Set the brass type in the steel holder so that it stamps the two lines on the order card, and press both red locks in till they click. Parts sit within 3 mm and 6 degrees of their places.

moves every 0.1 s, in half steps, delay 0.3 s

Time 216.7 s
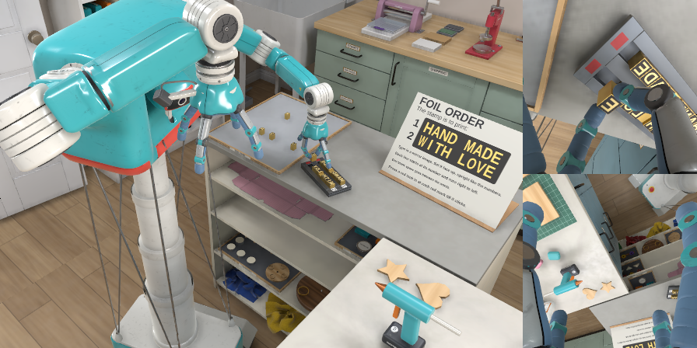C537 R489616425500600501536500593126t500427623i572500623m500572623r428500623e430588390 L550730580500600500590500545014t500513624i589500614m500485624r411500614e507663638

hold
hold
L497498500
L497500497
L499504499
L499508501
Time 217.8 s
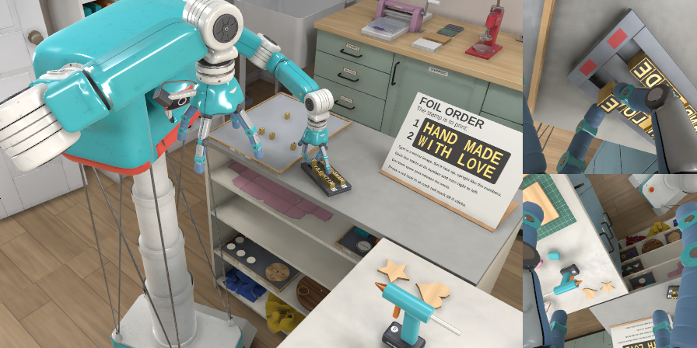C537 R489616425500600501536500593126t500427623i572500623m500572623r428500623e430588390 L550734579500600500590500544014t500513624i589500614m500486624r411500614e507665635

L500504500
L501502499
L500500497
hold
L500500500
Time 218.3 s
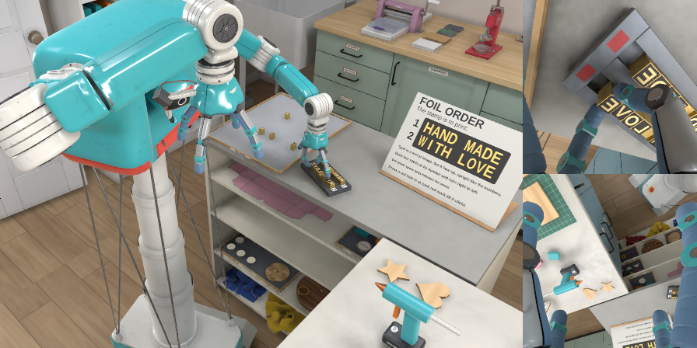C537 R489616425500600501536500593126t500427623i572500623m500572623r428500623e430588390 L550737579500600500590500544014t500513624i589500614m500486624r411500614e507667634

hold
hold
hold
Lt500498499m500503498
Lt500499500m500501500
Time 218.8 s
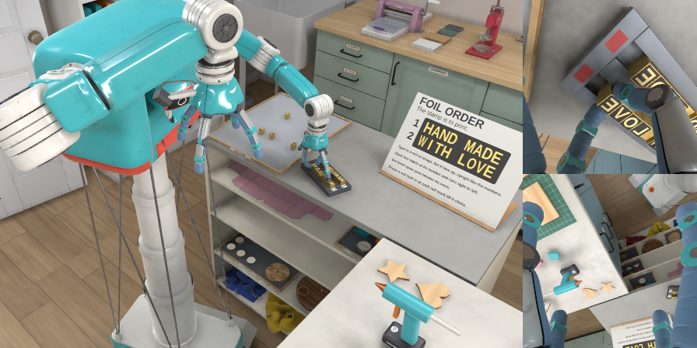C537 R489616425500600501536500593126t500427623i572500623m500572623r428500623e430588390 L551738578500600500590500544014t500513624i589500614m500486624r411500614e507667633

Lt500502500m500498500
Lt500503500m500497500
Lt500504500m500496500
Lt500504500m500496500
Lt500502499i504500497m500498499r496500497
Li505500496m500500499r495500496
Li506500496r494500496
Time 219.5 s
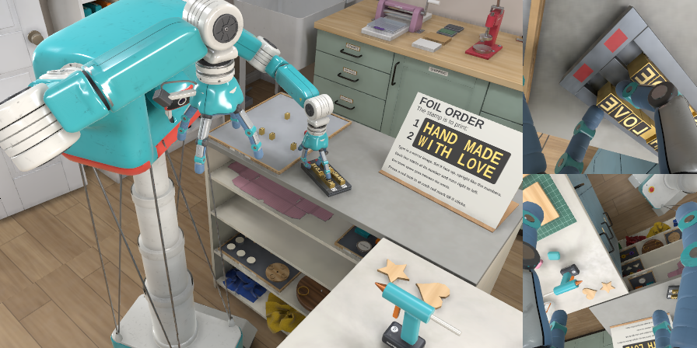C537 R489616425500600501536499593126t500427623i572500623m500572623r428500623e430588390 L551738578500600500590500544021t500517624i589500614m500482624r411500614e507667633

hold
L497490500i503500498r497500498
L497478500m500501500
L498468510500510500500
L499464525500524500500
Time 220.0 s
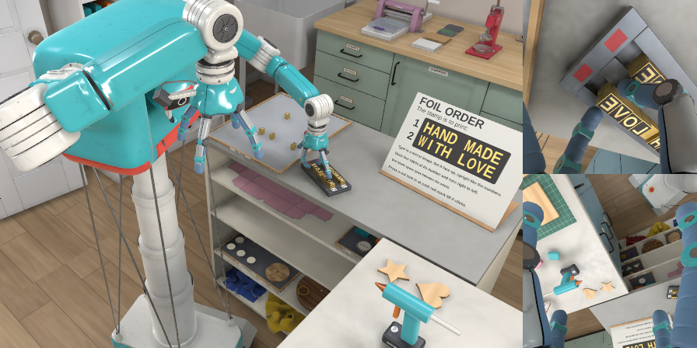C537 R489616425500600501536499593126t500427623i572500623m500572623r428500623e430588390 L551738578500600500590500544023t500518623i595500609m500481623r405500609e507667633

L499468548500536500500t500502500m500498500
L497478572497546500500
L497488592497552500500t500501500
L495494605499556499500
L496496612499558499500
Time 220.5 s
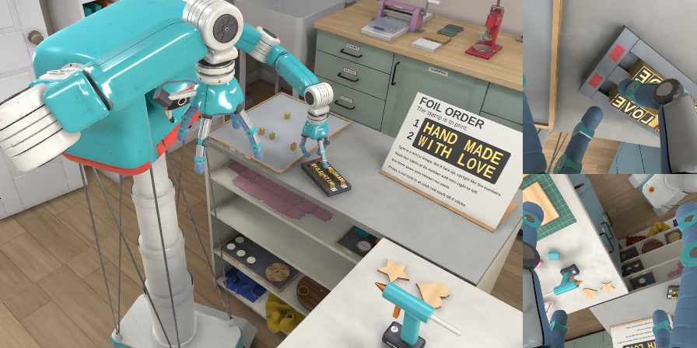C537 R489616425500600501536499593126t500427623i572500623m500572623r428500623e430588390 L550730586500600500597500525024t500519623i596500609m500481623r404500609e507661639

L496498612500558500500
L496500606500558500500
L495502593500554500500
L496506576500548500500
L497514558500542500500
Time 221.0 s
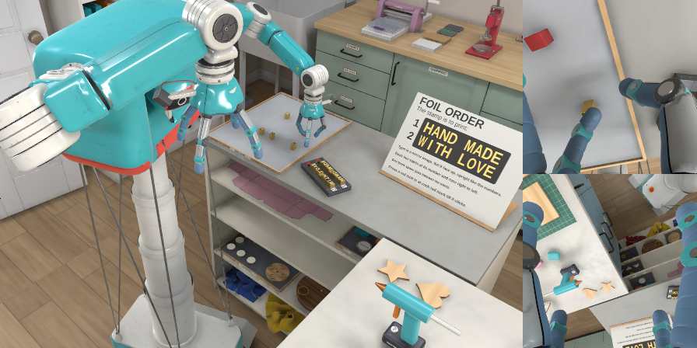C537 R489616425500600501536499593126t500427623i572500623m500572623r428500623e430588390 L549730614499600499596500472026t500520623i596500609m500480623r404500609e499646654

L498516538500532500500
L498512518
L498508507
hold
hold
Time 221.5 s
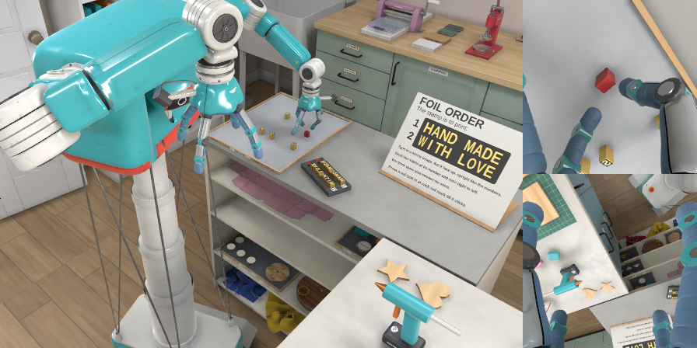C537 R489616425500600501536499593126t500427623i572500623m500572623r428500623e430588390 L549733631498600498579500439026t500520623i596500609m500480623r404500609e495640659

hold
L500504500
L501512501
L500516503
L500516503
L499514501
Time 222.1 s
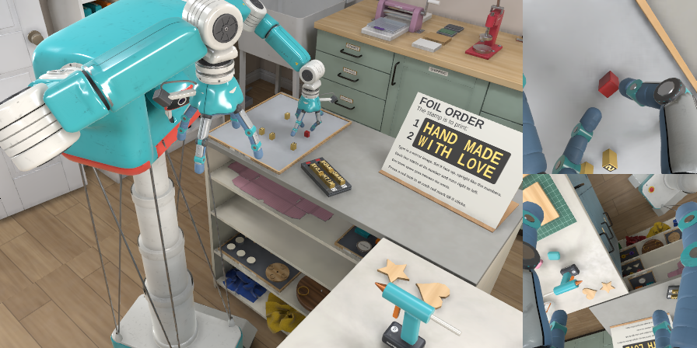C537 R489616425500600501536499593126t500427623i572500623m500572623r428500623e430588390 L549735631498600498579500439026t500520623i596500609m500480623r404500609e495641659

L500512500t500496500m500505500
L500506500t500495500
L500502500t500495500m500506500
Lt500495500m500506500
Lt500495500m500506500
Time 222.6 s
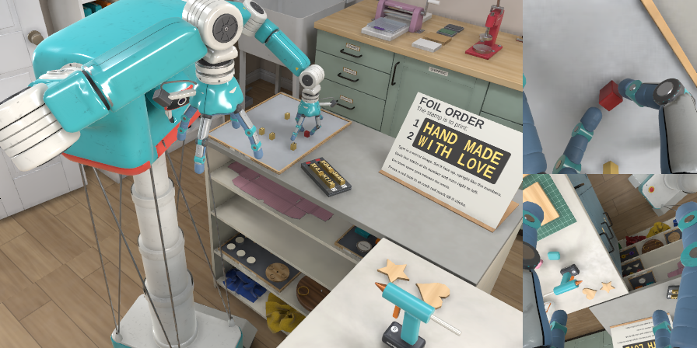C537 R489616425500600501536499593126t500427623i572500623m500572623r428500623e430588390 L549739631498600498579500439023t500518623i596500609m500482624r404500609e495645657

Lt500498500m500502499
Lt500498498i499500500m500505497
Li498500501r502500501
Lt500496498i498500502m500507497r502500502
L497496500m500506498r502500502
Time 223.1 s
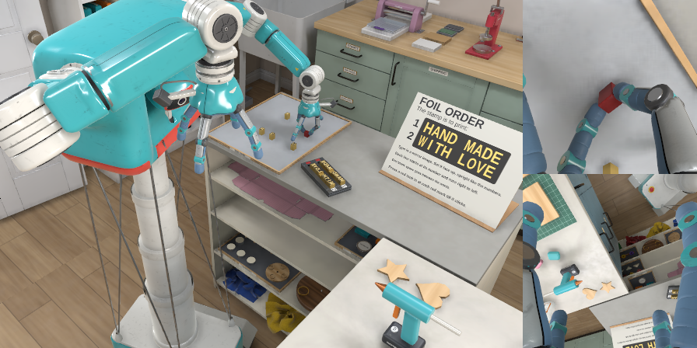C537 R489616425500600501536499593126t500427623i572500623m500572623r428500623e430588390 L549740631499600499579500439014t500514624i596500609m500486624r404500609e495645657

L497486500
L500472500499498499500
L500458497500484500500
L500450489500470500500
L506452463500458500500
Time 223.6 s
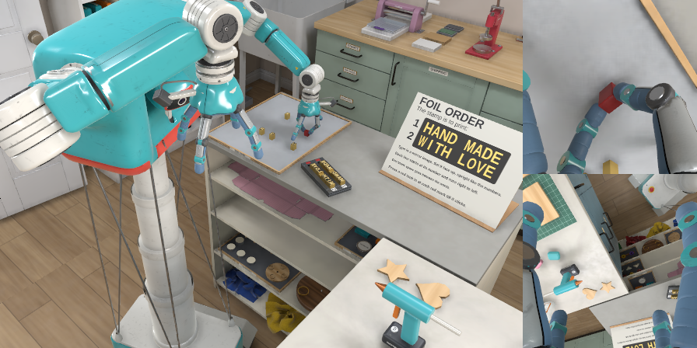C537 R489616425500600501536500593126t500427623i572500623m500572623r428500623e430588390 L549738631499600498579500439013t500514623i593500612m500487624r407500612e495645657

L511462437500450500500
L516476413500446500500
L518488400499444501500
L516496393499442501500
L516498396500442500500
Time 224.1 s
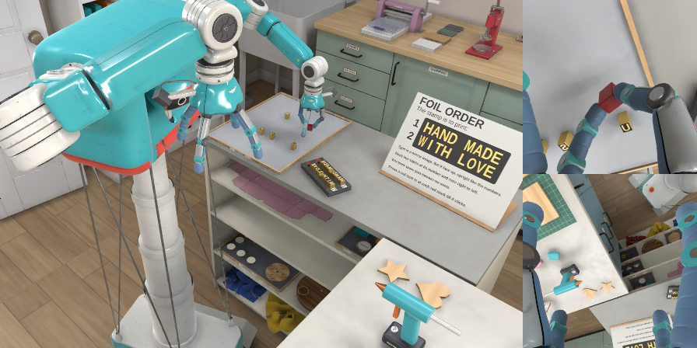C537 R489616425500600501536500593126t500427623i572500623m500572623r428500623e430588390 L551727621500600498595500470013t500514623i593500612m500487624r407500612e497640658

L515504406500444500500
L513508421500448500500
L508516439500454500500
L505520459500462500500
L502518479500478500500
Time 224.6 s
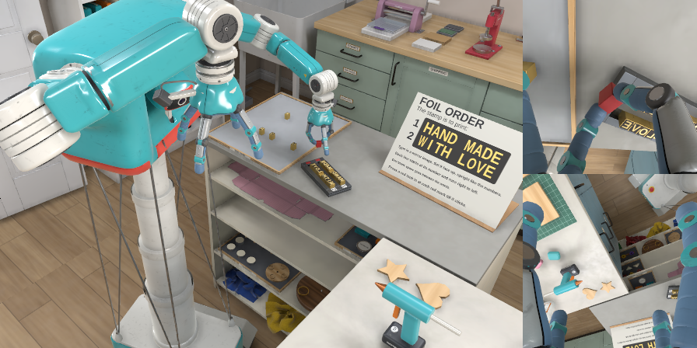C537 R489616425500600501536500593126t500427623i572500623m500572623r428500623e430588390 L556727594501600498597500522013t500514623i593500612m500487624r407500612e506653646

L500512492
hold
hold
hold
L499504501
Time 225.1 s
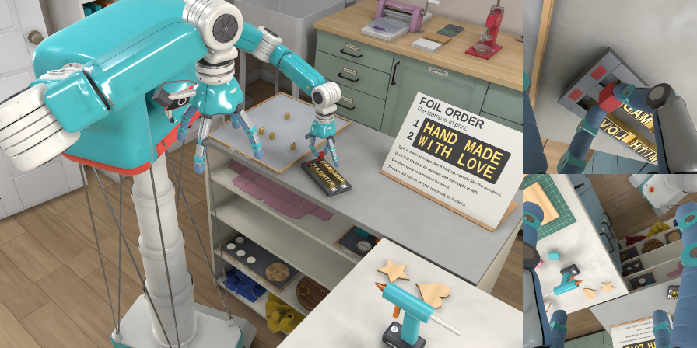C537 R489616425500600501536500593126t500427623i572500623m500572623r428500623e430588390 L557732586501600499590500544013t500514623i593500612m500487624r407500612e508660638

L497510500
L497514497
L499514499
L500514500
L500512500
L499508499
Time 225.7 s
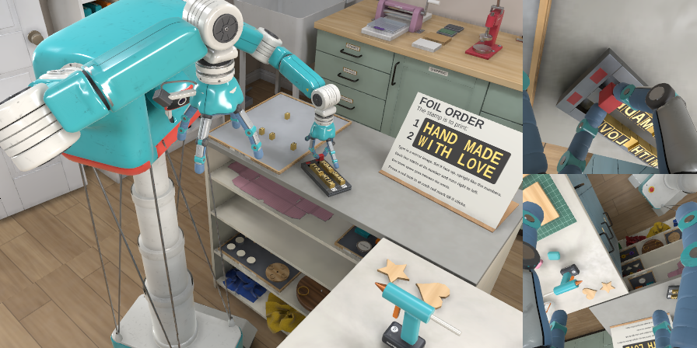C537 R489616425500600501536499593126t500427623i572500623m500572623r428500623e430588390 L557734586501600499590500544013t500514623i593500612m500487624r407500612e508661637

L499506501
L499502501
hold
L499498499
hold
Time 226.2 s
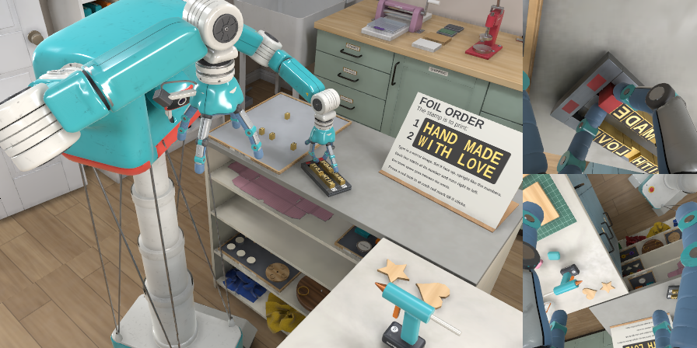C537 R489616425500600501536499593126t500427623i572500623m500572623r428500623e430588390 L557738586501600499590499544013t500514623i593500612m500487624r407500612e508663636

hold
hold
Lt500498499m500503499
Lt500499500m500501500
Lt500502500m500498500
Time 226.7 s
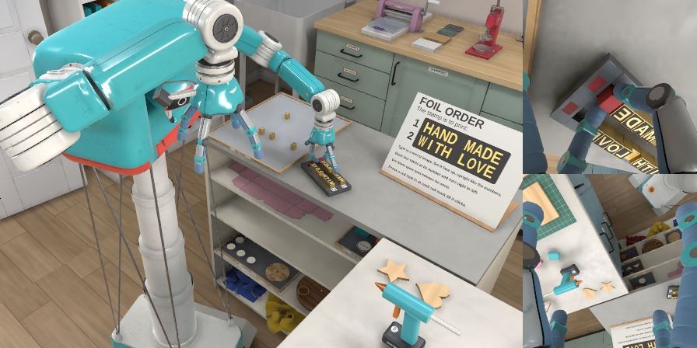C537 R489616425500600501536500593126t500427623i572500623m500572623r428500623e430588390 L557738586501600499590499544013t500514623i593500612m500487624r407500612e508663636

Lt500503500m500497500
L499498501t500504500m500496500
Lt500503500m500496500
Lt500501500i502500498m500498500r498500498
Lm500500499r497500498
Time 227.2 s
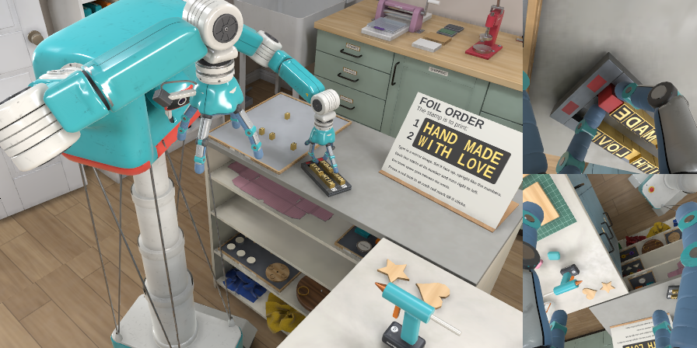C537 R489616425500600501536499593126t500427623i572500623m500572623r428500623e430588390 L557738586501600499590499544018t500516624i593500612m500484624r407500612e508663636

L499494501i503500497
L499488501501500501500r497500497
L500482500
L501480499501500501500i502500498
L500482500
hold
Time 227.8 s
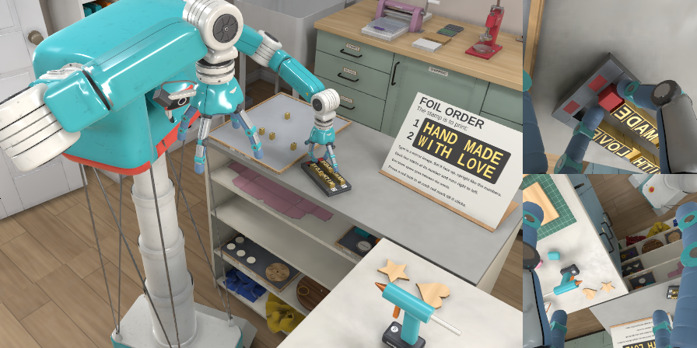C537 R489616425500600501536500593126t500427623i572500623m500572623r428500623e430588390 L557737586501600499590500544021t500518624i593500612m500483623r405500610e508663636

Li502500498
Li502500498
Li502500498
Lt500494500i505500495m500505500
hold
Lt500494500m500505500
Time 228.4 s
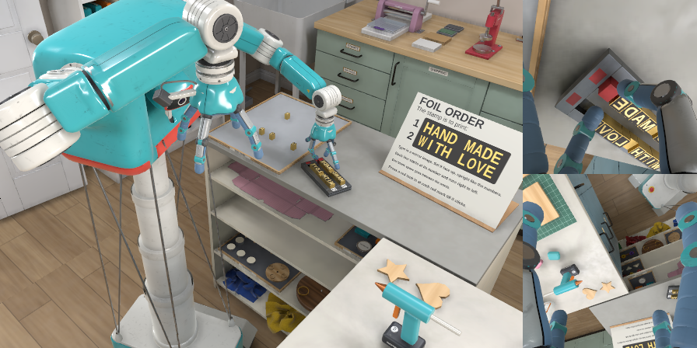C537 R489616425500600501536499593126t500427623i572500623m500572623r428500623e430588390 L557734586500600500590500544021t500518624i591500613m500483623r404500608e509661637

Lt500494500m500506500
Lt500494500m500506500
Lt500494500m500506500
Lt500494499m500506499
Lt500498499m500503499
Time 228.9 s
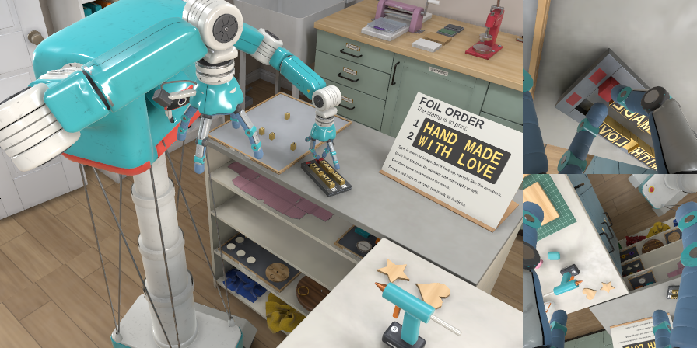C537 R489616425500600501536499593126t500427623i572500623m500572623r428500623e430588390 L557734586500600500590500544007t500510624i592500612m500489624r404500608e509661636

L499500501t500496498i503500497m500505497r502500502
L499504501i502500498r503500503
L500506500i501500499r504500504
L500508500i501500499m500504498r504500503
L499508501r502500501
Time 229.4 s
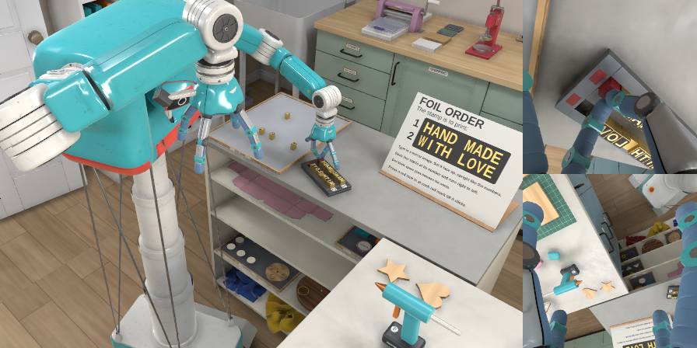C537 R489616425500600501536499593126t500427623i572500623m500572623r428500623e430588390 L557735586500600500590500544000t500504623i592500612m500494623r405500609e509662636

L496510501
L497512503r502500501
L497514503
L496516501
L496514501
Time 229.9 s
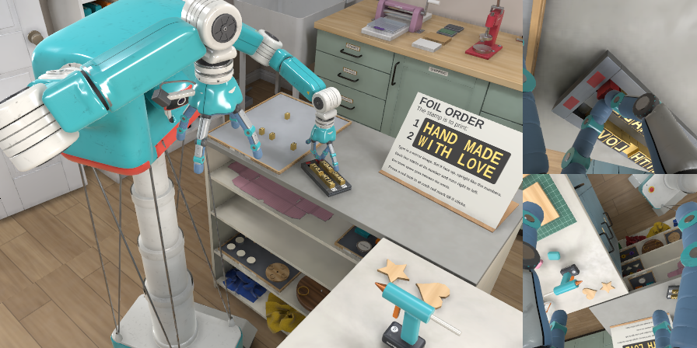C537 R488616425500600501536499593126t500427623i572500623m500572623r428500623e430587390 L558736586501600500590500543000t500504623i590500614m500494623r409500612e509662636

hold
hold
L497502503
L497490503i504500497
L499478501t500502499m500501499r499500499
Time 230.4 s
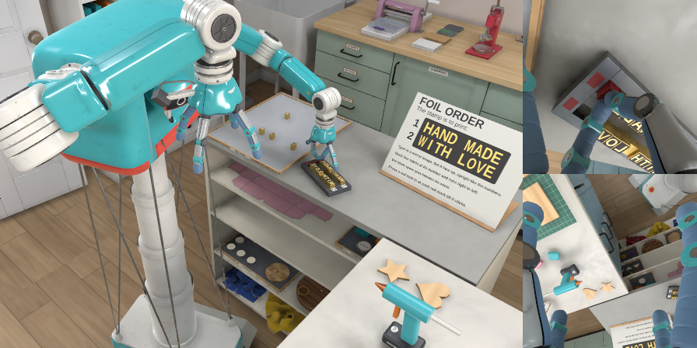C537 R488616425500600501536499593126t500427623i572500623m500572623r428500623e430588390 L558736586501600500590499543000t500503623i590500614m500494623r410500613e509662636

L497470503t500509500m500494500r496500497
L486470514500494500500t500513500i503500497m500489500r493500495
L473476529500488500500t500505501i503500497m500496501
L461484549500484500500t500508501i503500497m500490501
L452492563500480500500t500506500e451482556
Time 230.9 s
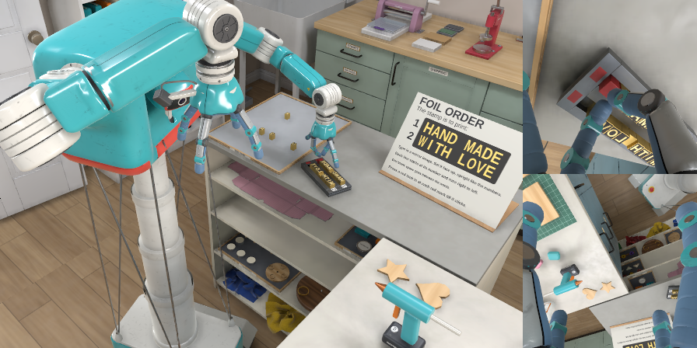C537 R489616425500600501536499593126t500427623i572500623m500572623r428500623e430588390 L557732587500600500590500544003t500509623i593500611m500492622r408500612e509661637

L446496577500478500500
L443496588499478499500
L444496592499478499500
L444498592500476500500
L444498592500474500500
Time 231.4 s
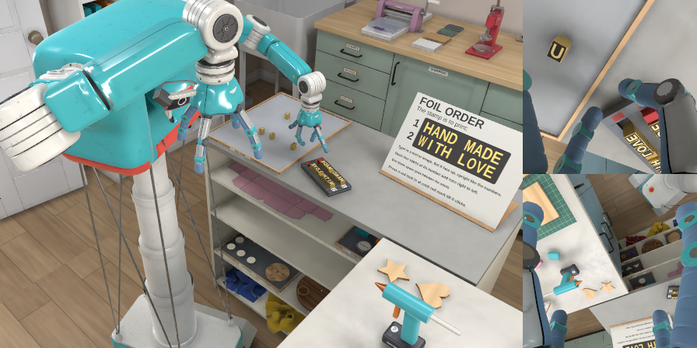C537 R489616425500600501536499593126t500427623i572500623m500572623r428500623e430588390 L545730602501600500581500559025t500520623i593500612m500481623r403500608e498655650

L443498591500474500500
L439498589500474500500
L436496586500474500500
L429496579499476499500
L421498573499476499500e474422514
